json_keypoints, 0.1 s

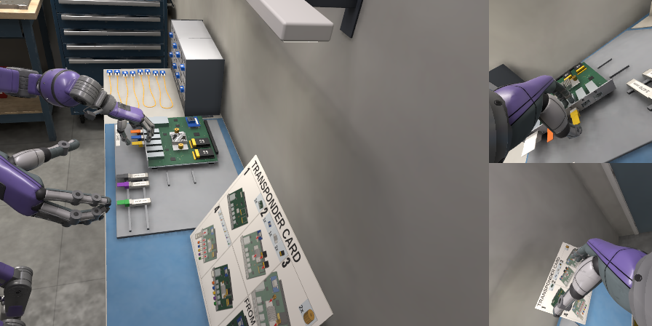R 421 -356 414, 86 43 -27, 35 -89 -30, 96, tips 15 -12 123, 21 106 124, 4 106 125, -13 107 122. L 515 234 57, 18 0 -98, -98 0 -18, 50, tips 15 -15 124, 24 -78 125, 7 -81 126, -10 -40 66. Base. Camera 487 -845 815, 28 74 -61, 96 -27 11
{"right": {"points": [317.7, -407.3, 445.6, 401.2, -304.4, 431.4, 441.5, -407.3, 396.1], "thumb": [14.9, -12.0, 123.1], "index": [21.1, 105.7, 124.2], "middle": [3.9, 106.3, 125.3], "ring": [-12.5, 106.7, 121.6]}, "left": {"points": [493.9, 234.8, 175.0, 481.0, 234.3, 50.7, 549.7, 234.6, 63.1], "thumb": [15.1, -14.9, 124.1], "index": [23.7, -78.3, 125.1], "middle": [6.8, -81.1, 125.6], "ring": [-9.9, -40.3, 65.8]}, "base": [0.0, 0.0, 0.000]}

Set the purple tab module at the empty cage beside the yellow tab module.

{"right": {"points": [317.6, -407.4, 445.6, 401.1, -304.4, 431.4, 441.4, -407.3, 396.1]}, "left": {"points": [493.8, 234.8, 188.8, 481.4, 234.2, 64.6, 549.2, 234.6, 76.9], "thumb": [15.4, -15.5, 123.9], "index": [23.8, -78.4, 125.0], "middle": [6.8, -79.2, 125.5], "ring": [-9.9, -40.4, 65.3]}, "base": [-0.1, 0.0, 0.000]}
